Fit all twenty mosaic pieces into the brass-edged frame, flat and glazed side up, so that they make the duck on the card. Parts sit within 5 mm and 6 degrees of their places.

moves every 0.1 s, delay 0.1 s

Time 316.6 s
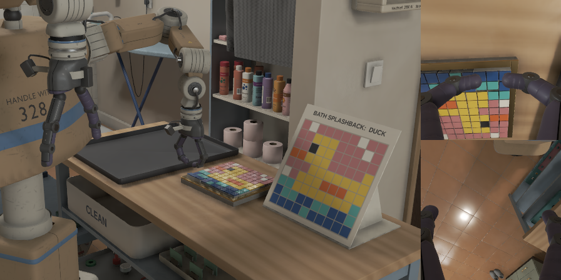C519 R447587491500600500536500593126t500426646i500574647e393514475 L492661656499600501434499575022t500521630i500482630e475565699

L498513500i500499500e503510498
L499505500
hold
hold
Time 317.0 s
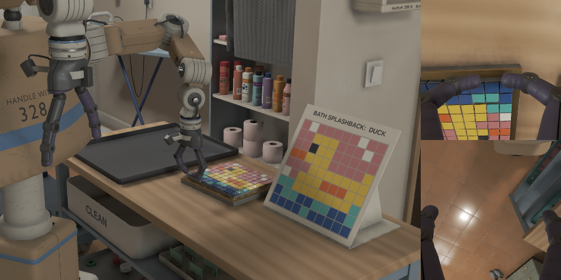C519 R447587491500600500536500593126t500426646i500574647e393514475 L492667656500600500434500575022t500520630i500481630e475570699

hold
L499504499
L500509499
L500508499
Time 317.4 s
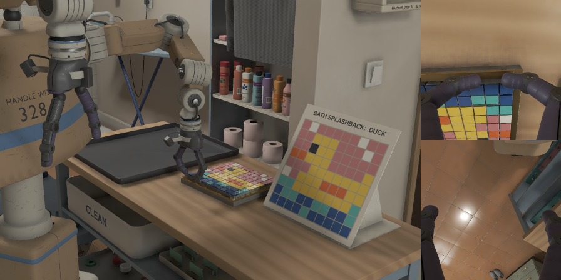C519 R447587491500600500536500593126t500426646i500574647e393514475 L492669656500600500434500575022t500520630i500481630e476570699

L499505500
L500502500e501504498
L501500501e500505499
L501498501e499503501
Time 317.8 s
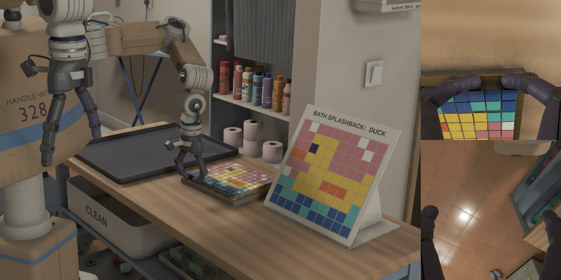C519 R447587491500600500536500593126t500426646i500574647e393514475 L492671656500600500434500575022t500520630i500481630e476572698

L501498501
hold
L500498501
hold
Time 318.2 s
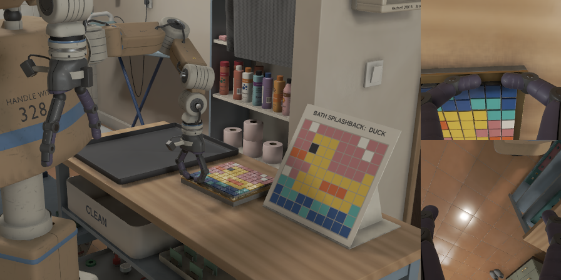C519 R447587491500600500536500593126t500426646i500574647e393514475 L493671657500600500434500575022t500520630i500481630e476573699

hold
L498499499
L497498498
L497496498
L497494498
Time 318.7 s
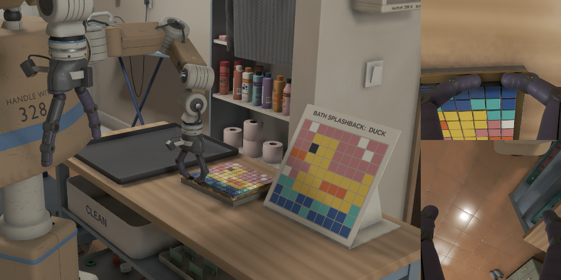C519 R447587491500600500536500593126t500426646i500574647e393514475 L493671657500600500434500575022t500520630i500481630e476573699

hold
L498497499
hold
hold
